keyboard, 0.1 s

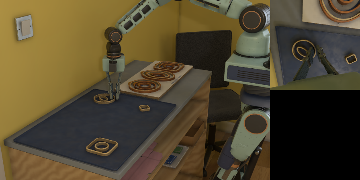R -96 661 1566, 0 100 0, 100 0 -7, 14. Base. Camera 693, 0 38 93, 100 0 0

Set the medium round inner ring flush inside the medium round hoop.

-
